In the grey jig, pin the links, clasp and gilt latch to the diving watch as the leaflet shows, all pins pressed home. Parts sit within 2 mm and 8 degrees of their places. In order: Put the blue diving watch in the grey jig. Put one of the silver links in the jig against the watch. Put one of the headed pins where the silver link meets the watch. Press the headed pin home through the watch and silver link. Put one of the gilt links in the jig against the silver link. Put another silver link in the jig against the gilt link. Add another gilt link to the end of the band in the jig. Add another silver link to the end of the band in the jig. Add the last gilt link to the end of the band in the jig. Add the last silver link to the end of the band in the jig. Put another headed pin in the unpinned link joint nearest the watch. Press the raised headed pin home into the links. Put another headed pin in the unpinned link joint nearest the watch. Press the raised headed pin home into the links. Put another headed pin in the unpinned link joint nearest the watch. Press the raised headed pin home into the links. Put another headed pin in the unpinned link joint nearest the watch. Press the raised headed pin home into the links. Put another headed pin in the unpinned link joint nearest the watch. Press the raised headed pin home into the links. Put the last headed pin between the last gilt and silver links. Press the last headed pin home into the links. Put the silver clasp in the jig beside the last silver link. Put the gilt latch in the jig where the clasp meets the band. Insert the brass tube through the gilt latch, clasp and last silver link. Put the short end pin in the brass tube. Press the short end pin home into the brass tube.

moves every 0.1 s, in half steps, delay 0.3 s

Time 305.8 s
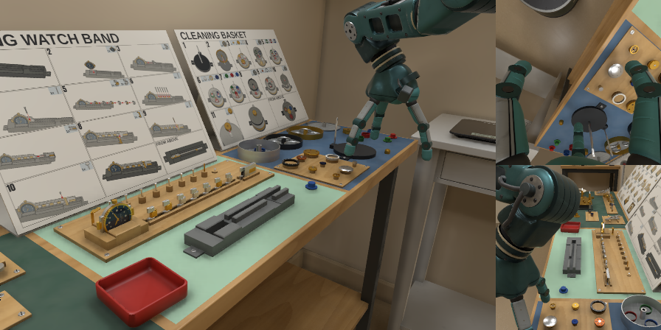C520 R569562441500600500419500558148t500416653i573542653m427542653e575488390

hold
R509492512502498499500t500506500i495497500m505497500
R524480529506494500500t500512500i490494500m510494500
R532468544511492500500t500511500i490494500m510494500
R531462552515494499500t500509500i491495500m509495500
R526456556519502499500t500506500i491495500m509495500
R523456560524512501500t500505500i491495500m509495500
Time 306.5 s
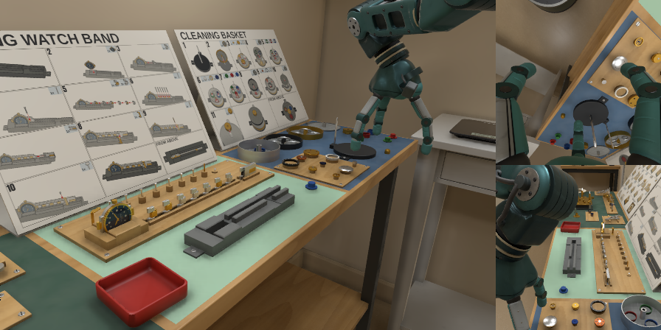C520 R572560445500600503417498556134t500425653i565538653m435538653e576487391

R523460560527524504500t500505500i491495500m509495500
R525466559530534510500t500507500i491495500m509495500
R527472554530546516500t500508500i490494500m510494500
R527476548529558521500t500508500i490494500m510494500
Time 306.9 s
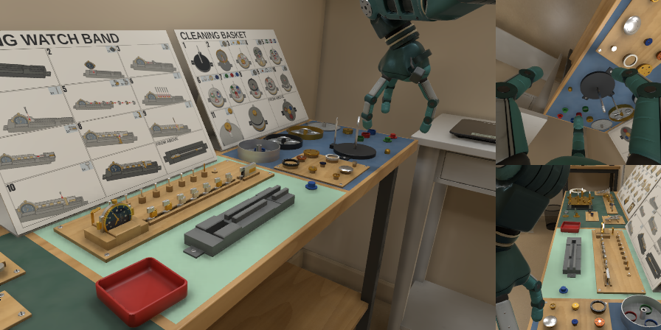C520 R578550459500598520421487561109t500434653i553531653m447531653e580485394

R528480539524568523500t500508500i490494500m510494500
R526486529521574526500t500508500i490494500m510494500
R524488519517582528500t500508500i489494500m511494500
R526494507511586528500t500509500i489494500m511494500
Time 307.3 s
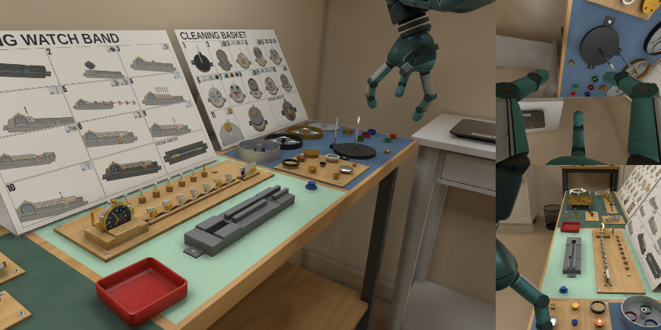C520 R584544470500592540455464582084t500444653i541524653m459524653e586484396

R527496498504588528500t500512500i489494500m511493500
R527500487500590528500t500512500i490494500m510494500
R527502475497592527500t500513499i495497499m505497499
R528504466493590526500t500513499i496498499m504498499
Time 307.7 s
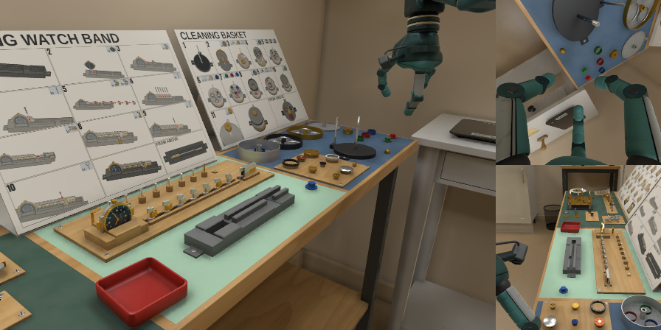C520 R589542473508588546509453588061t500454653i530517653m470517653e591485396

R526504456490588525500t500503499i495497498m505497498
R528504451490588523500t500508497i485491494m515492494
R526508445489584521500t500504500i500500501m500500501
R525508441490582519500t500502501i504502502m496502502
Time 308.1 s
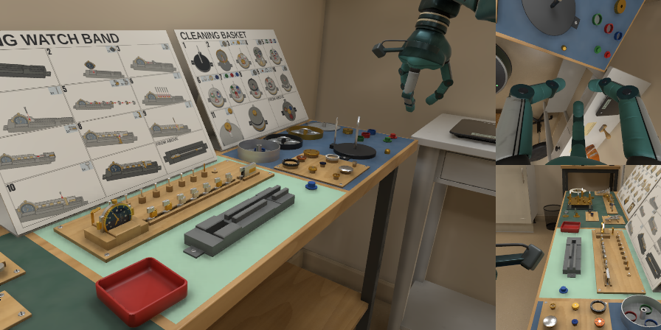C520 R596543466518593532576466556037t500470652i522513652m478513652e598492391

R525508437490582519500t500501502
R524508435490580519500
R524506435491576516500
R522506436495572515500
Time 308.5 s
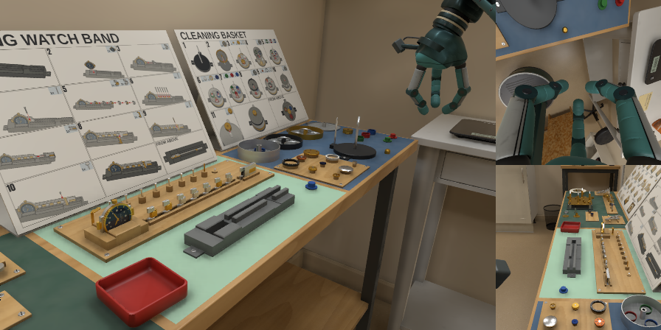C520 R601545453518598513598482502033t500473652i520512652m480512652e602502382

R519506437497568514500
R516506440499564513500
R514506447500558511500
R512504453500550511500
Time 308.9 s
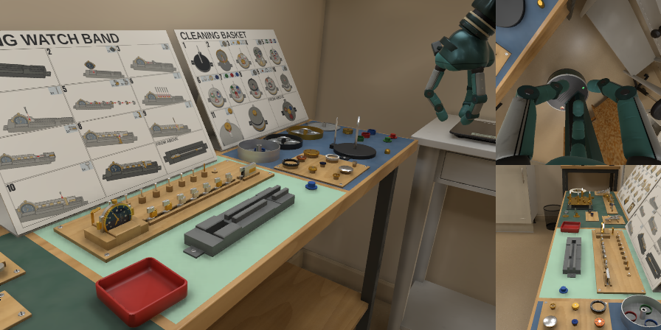C520 R605546440511599502590491457033t500475653i521512652m479512652e605509372

R508504460501542508500
R504502471502532506500
R499502481501520504500
hold
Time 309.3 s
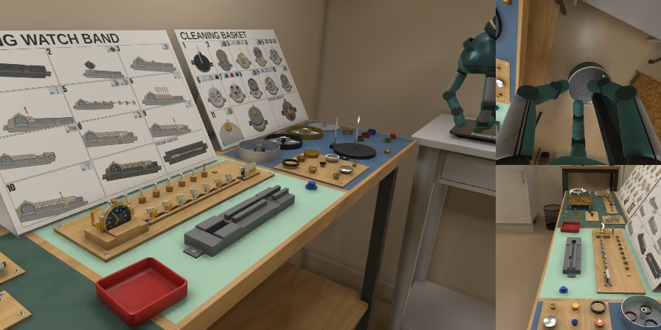C520 R608547428501600500563499423033t500475653i521512652m479512652e605518357

hold
R501500502
hold
B500500503
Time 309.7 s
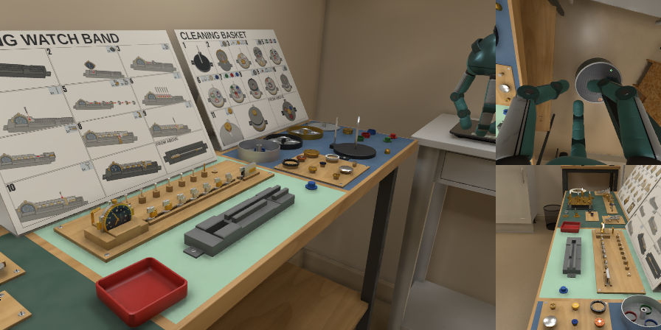C520 R608547426500600501556501417033t500475653i521512652m479512652e604519354

B500500511
B500500522
B500500533
R497500499 B500500543
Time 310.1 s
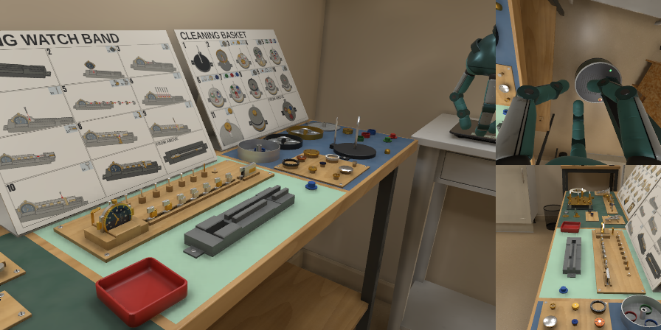C520 R607547426500600500557500418033t500475653i521512652m479512652e604519354

B500500552
B500500561
B500500567
B500500573
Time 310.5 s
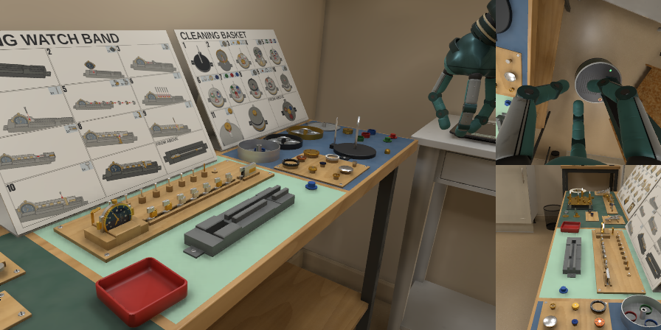C520 R595547425500600500565500424033t500475653i521512652m479512652e600519353

R498500500 B500500577
B500500580
B500500581
B500500581
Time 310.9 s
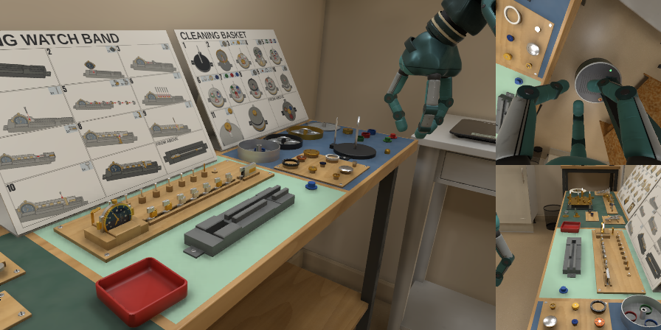C520 R572547419500600500579500439033t500475653i521512652m479512652e593519350

B500500579
B500500575
B500500570
B500500564
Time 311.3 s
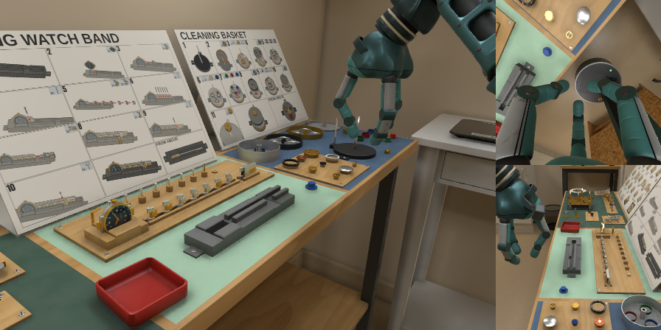C520 R548547406500600500591500459033t500475653i521512652m479512652e584519344

B500500557
B500500548
R502500501 B500500538
B500500528
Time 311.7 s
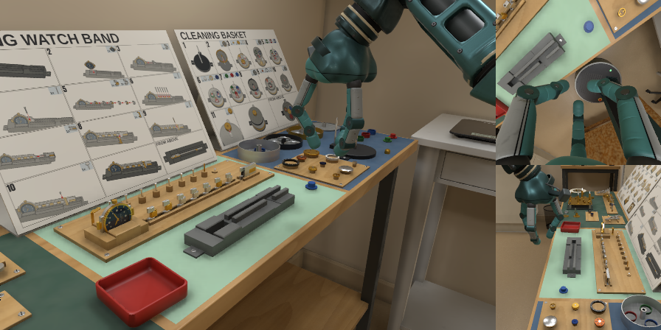C520 R530547391500600500598500479033t500475653i521512652m479512652e578519337

R502500501 B500500517
R502500501
B507500500
B517500499
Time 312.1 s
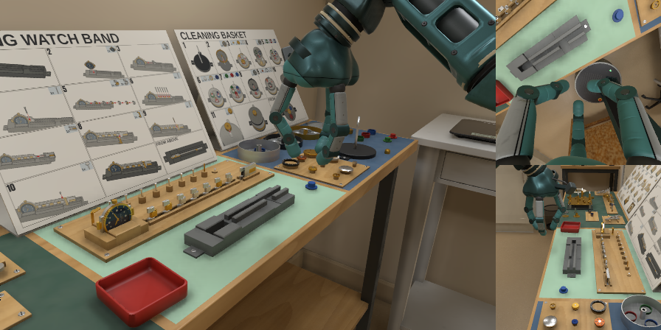C520 R522547381500600500599500490033t500475653i521512652m479512652e575519332

B529500500
B539500500
B549500500
B556500500
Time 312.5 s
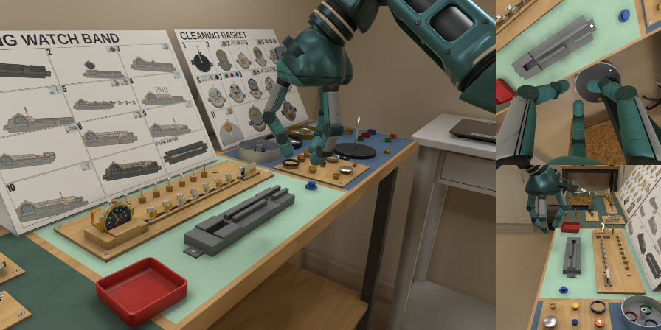C520 R519547381499600500599501490033t500475653i521512652m479512652e572519331

B562500500
B565500500
B568500500
B568500500
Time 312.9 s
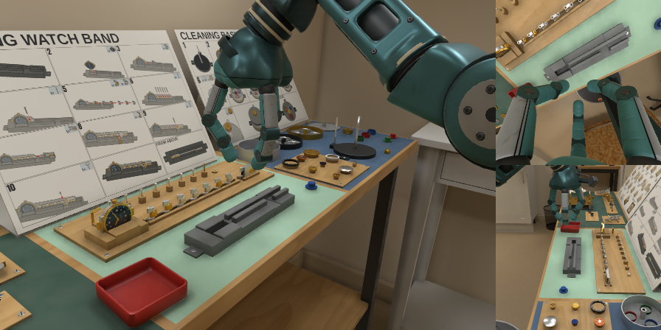C520 R494547374499600500599501490033t500475653i521512652m479512652e546519325

B566500500
B561500500
B554500500
B547500500
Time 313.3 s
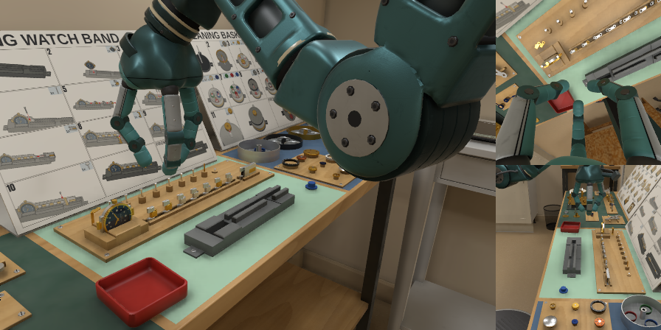C520 R469547368500600500599500490033t500475653i521512652m479512652e525519319

R506498501500500500500 B538500500
B527500500
B515500500
B505500497
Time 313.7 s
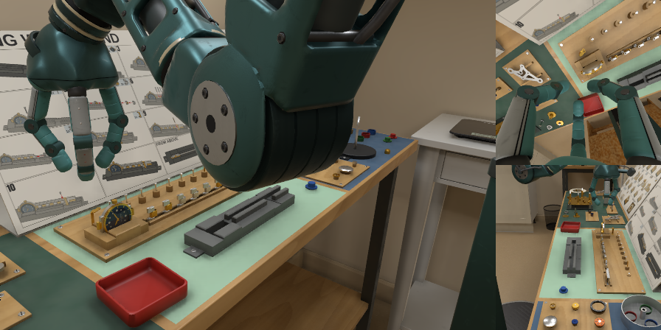C520 R447547362500600500599500490033t500475653i521512652m479512652e502519314

B500500489
B499500475
R503500504 B500500460
B500500447
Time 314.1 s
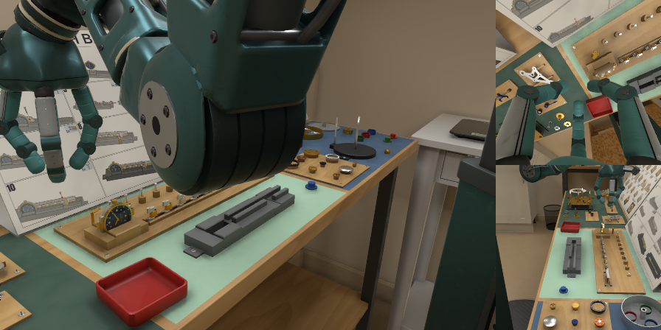C520 R442547361500600500599500489033t500475653i521512652m479512652e495519312

B500500437
B500500430
R504498501 B500500426
B500500425
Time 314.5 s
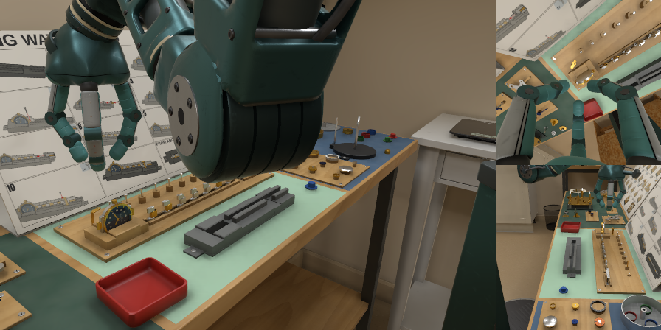C520 R452547373500600500597500477033t500475653i521512652m479512652e497519316

B500500428
B500500434
B500500443
R498500498 B500500453
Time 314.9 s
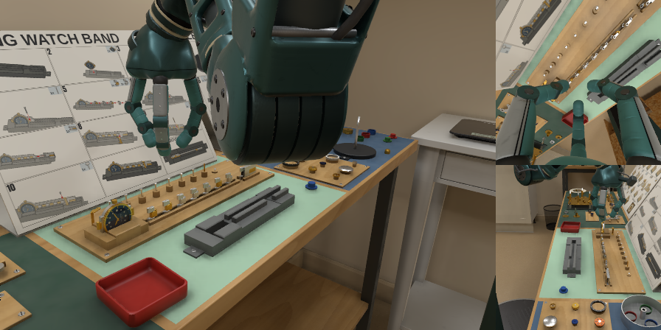C520 R472547388500600500590500456033t500475653i521512652m479512652e503519323

B500500466
B500500481
R498500498
hold
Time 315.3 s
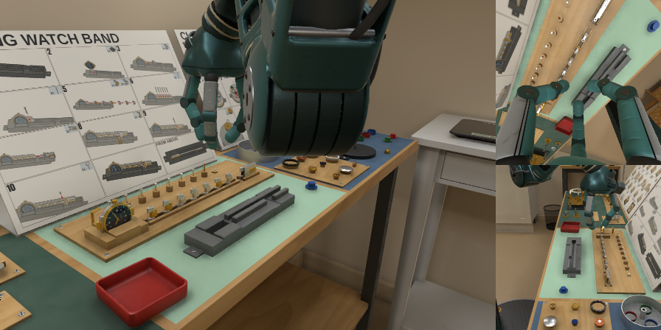C520 R488547397500600500582500442033t500475653i521512652m479512652e509519328

hold
hold
hold
E499500
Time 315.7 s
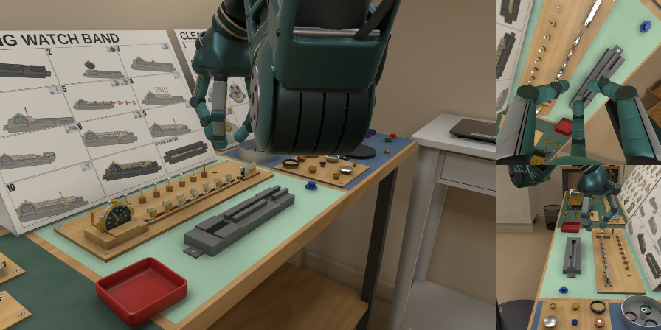C520 R490547398500600500580500441033t500475653i521512652m479512652e511519328

E486504
E460512
E427522
E394531
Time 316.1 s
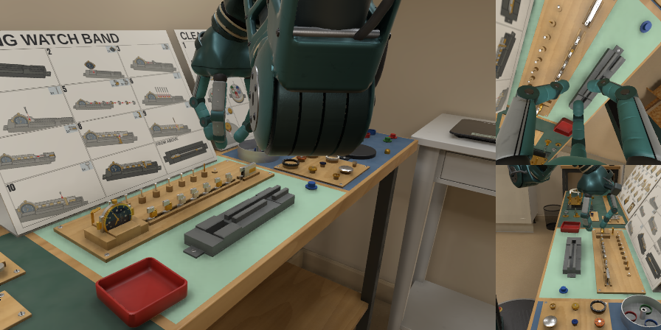C520 R490547398500600500581500441033t500475653i521512652m479512652e511519328

E370538
E356543
E355543
E366540
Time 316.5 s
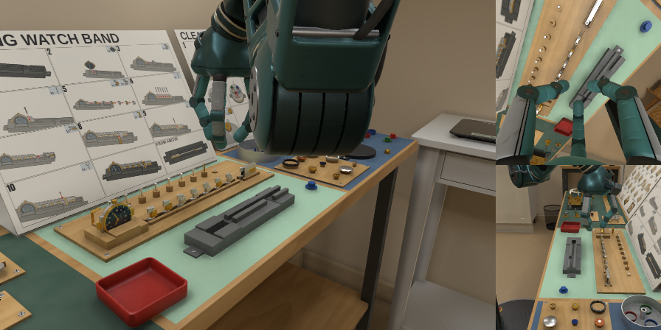C520 R490547397500600500581500441033t500475653i521512652m479512652e511519328

E389533
E423523
hold
hold
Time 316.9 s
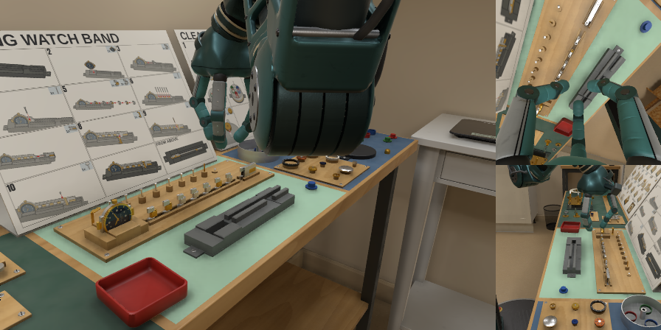C520 R490547397500600500581500441033t500475653i521512652m479512652e511519328

hold
hold
hold
hold
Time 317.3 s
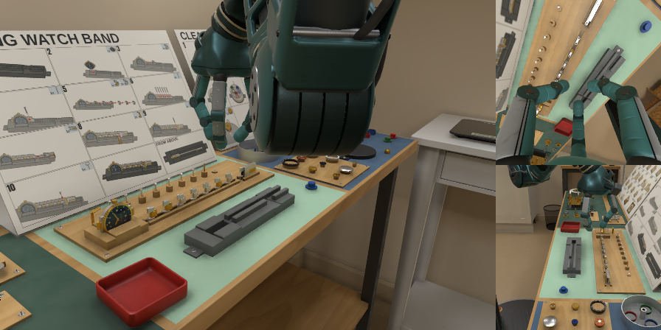C520 R490547398500600500581500441033t500475653i521512652m479512652e511519328

hold
R484502486
R467504470
R445508452
R427512437
R419514431
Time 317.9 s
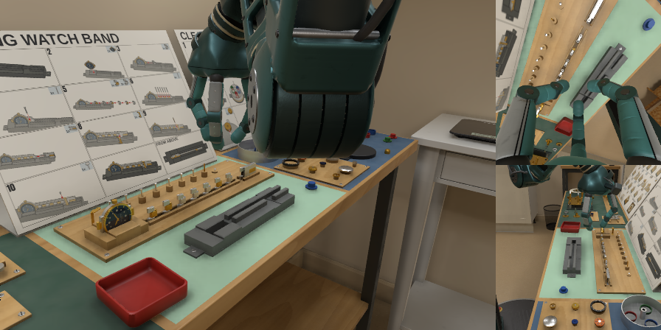C520 R487547395500600500581500441033t500475653i521512652m479512652e510520326

R419516431
R421518432
R424522434
R437526444
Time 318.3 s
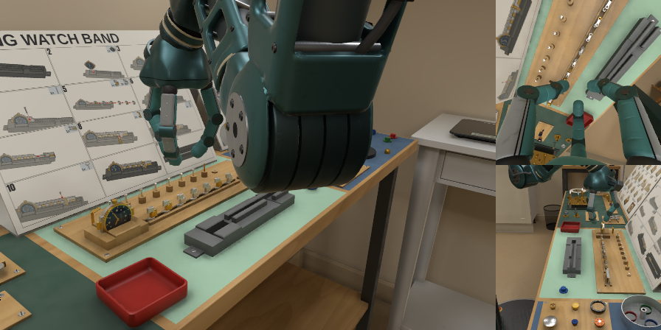C520 R471550381500600500581500441033t500475653i521512652m479512652e506523316

R452526459
R475520478
R492512494
hold
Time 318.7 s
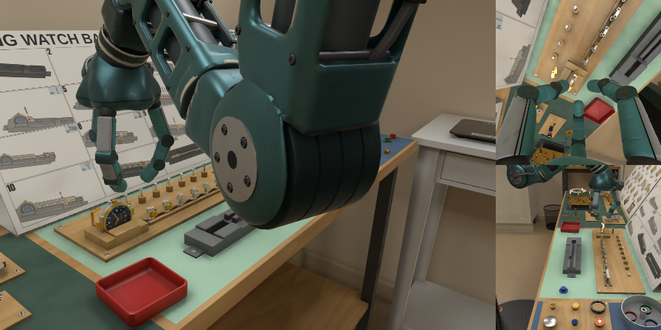C520 R457555369501600500581500441033t500475653i521512652m479512652e506524309

hold
hold
hold
R501514498
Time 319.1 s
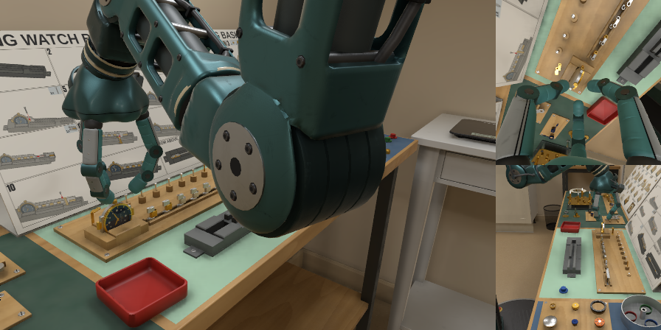C520 R456557368500600500581500441033t500475653i521512652m479512652e506524308

R502530501
R502542501
R502542501500502500500
R500532500
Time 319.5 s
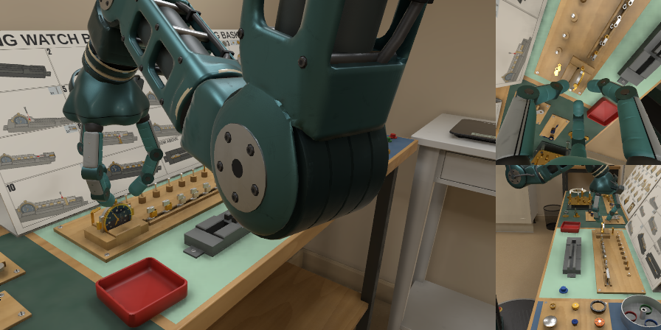C520 R456560368500600500581500441033t500475653i521512652m479512652e507524307

R500518500
R500508500
hold
hold
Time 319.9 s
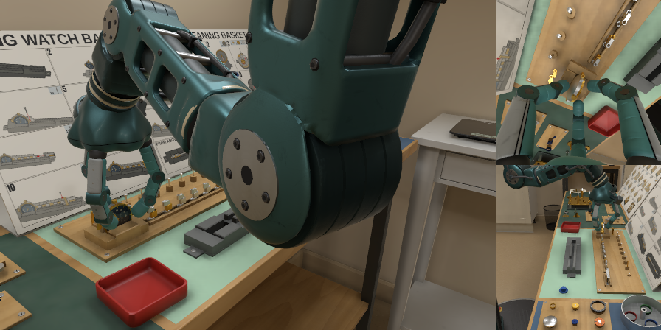C520 R456567368500600500580500440033t500475653i521512652m479512652e507525306

Rt500503500i498499500m502499500
Rt500505500i496498500m504498500
Rt500505500i496497500m504498500
Rt500505500i496497500m504497500
Rt500505500i496497500m504497500
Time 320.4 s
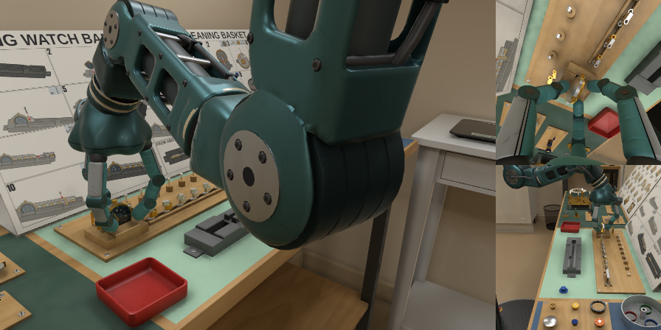C520 R456567368500600500580500440031t500476653i521512652m479512652e508525305

Rt500505500i496497500m504497500
Rt500500499i495497500m505497500
Rt500500499i495497499m505497499
Ri494497499m506497499
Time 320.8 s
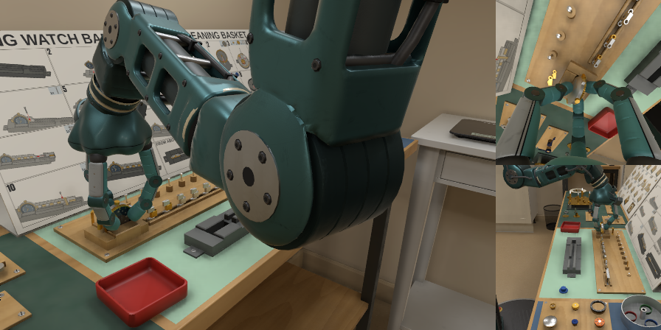C520 R456567368500600500580500440020t500482653i516509653m484509653e508525305

Ri499499499m505497499
Rm505497500
Rm505497500
Rt500505498i495497498m504498497
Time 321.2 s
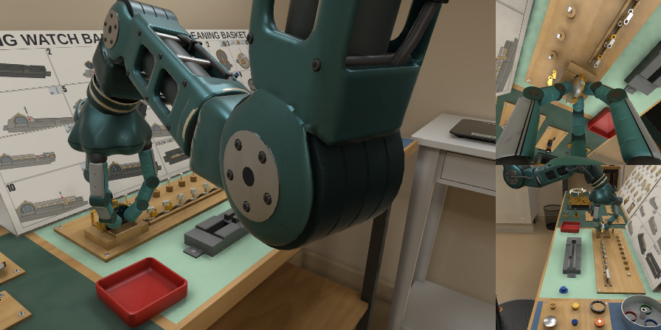C520 R456567368500600500580500440014t500480653i512507653m489506653e508525305

hold
hold
Ri498498499
Rm502499499
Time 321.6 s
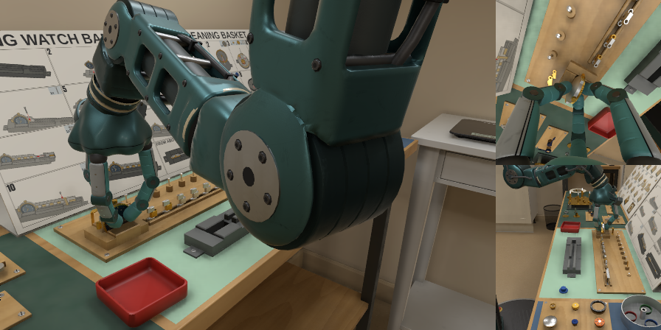C520 R456567368500600500580500440012t500480653i510506652m491505652e508525305

hold
hold
R500488500
R500476500i499498499m502498499
R500462500i499498499m501498499
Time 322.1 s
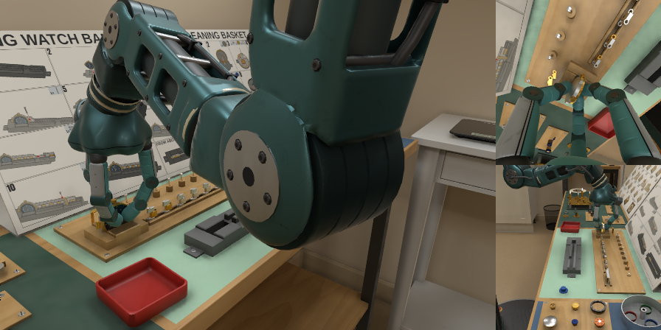C520 R456567368500600500580500440011t500480653i510506652m491505652e508525305

R505456498i499498499m501498499
R532466501i499497499m501498499
R564482504t500506497i499497499m501498499
R587494506i499497499m501498499
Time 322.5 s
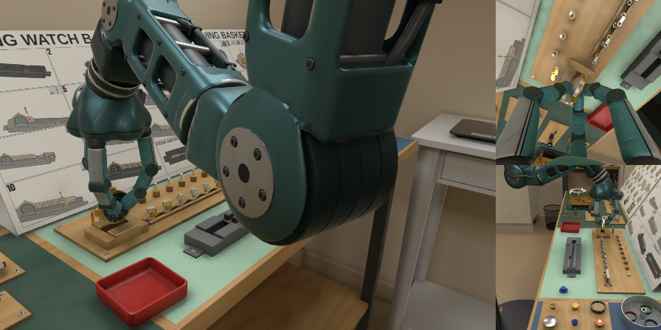C520 R457560368500600500580500440012t500480653i510506652m491505652e507525307

R598500506i499497500m501498500
R601504505t500506498i499497500m501498500
R596506505i499497499m501498499
R576512505i499497499m501498499
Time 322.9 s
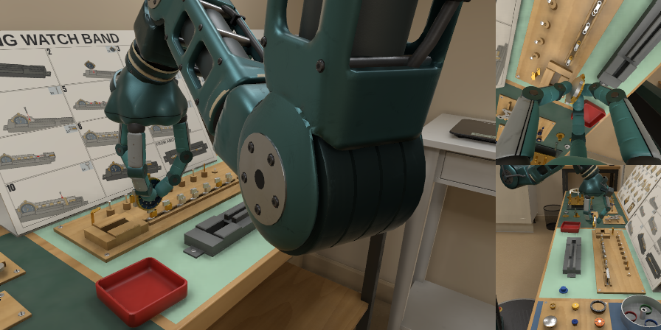C520 R471558369500600500580500440011t500480653i510506652m491505652e510525304

R556516503i499497499m501498499
R530514502i499497499m501498499
R511508500i499497499m500497500
R502504501i499497499m500497500
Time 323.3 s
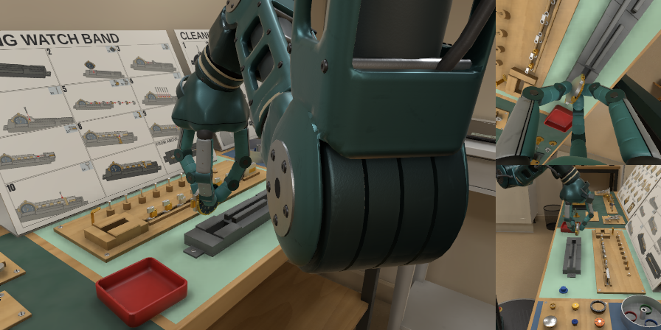C520 R490560370500600500580500440012t500480653i510506652m491505652e514525298

Ri499497499m501497499
Ri499497499m501497499
Ri499497499m501497499
R500500500i499497499m500497499
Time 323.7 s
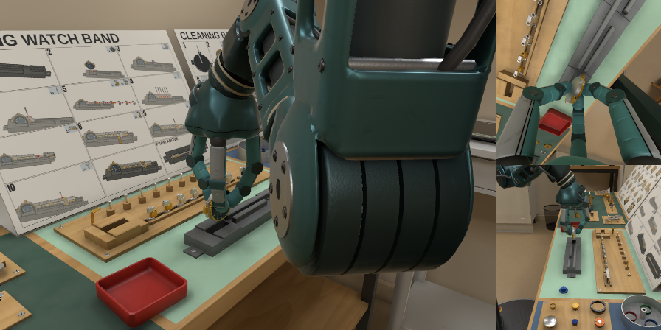C520 R492562370500600500580500440012t500480653i510506652m491505653e514525298

R500506500i499497499m500497499
R500514500i499497499m500497499
R500516500i499497499m500497499
R500512500i499497499m500497499
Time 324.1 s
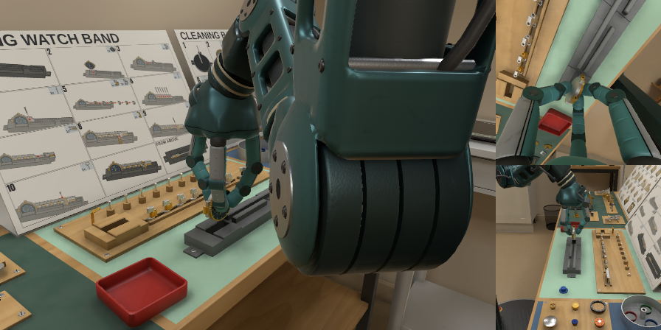C520 R492562371500600500580500440012t500480653i510506652m491505652e514525298

R500508500i499497499m501497499
Ri499497499m501497500
Ri499497499m500497500
Ri499497499m500497499
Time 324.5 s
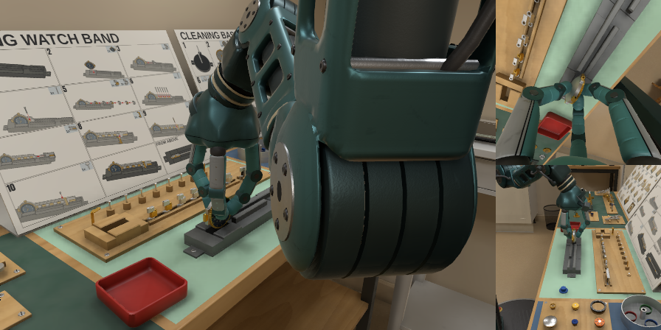C520 R492565371500600500580500440012t500480653i510506652m491505652e514525297

Ri499497499m501497499
R500504500i499497499m501497499
R500510500i499497499m500497499
R498512499i499497499m500497499
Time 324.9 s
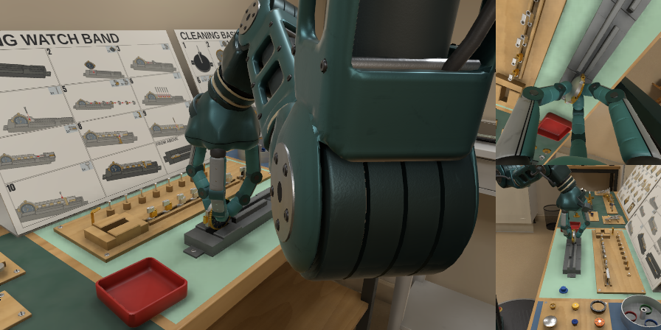C520 R492565371500600500580500440012t500480653i510506652m491505652e514525297

R498512499t500504498i499498499m500498499
R500508500t500501500i500499500m500499500
Rt500499500i501500500m499500500
Rt500499500i502501500m499501500
